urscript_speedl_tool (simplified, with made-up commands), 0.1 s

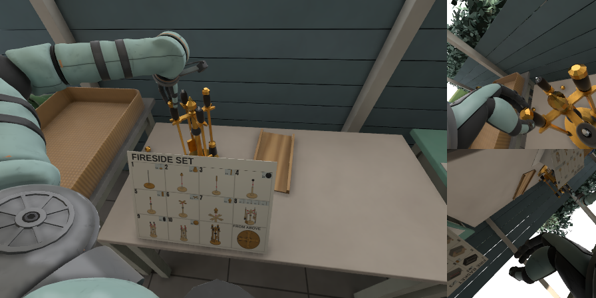R 598 383 50, 73 2 68, -68 5 73, 16, tips 13 25 105, 20 54 105, 6 53 105. L -170 363 530, 1 100 0, 61 0 -79, 22, tips 13 -22 105, 20 -55 106, 5 -57 105. Base. Head 32 44. Camera 700, -3 74 68, 100 4 0

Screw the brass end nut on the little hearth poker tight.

right: speedl(in_tool([0.000, 0.000, 0.000, 0.00, 0.00, 0.00]), a=5)
right: rq_move(205)
right: set_thumb([0.000, 0.000, 0.000])
right: set_index([0.000, 0.000, 0.000])
right: set_middle([0.000, 0.000, 0.000])
left: speedl(in_tool([-0.001, -0.002, 0.005, 0.05, 0.01, -0.25]), a=5)
left: rq_move(242)
left: set_thumb([0.000, -0.013, 0.000])
left: set_index([0.001, 0.012, -0.009])
left: set_middle([0.000, 0.011, 0.000])
set_base([0.000, 0.000, 0.00])
set_head([0.00, 0.00])
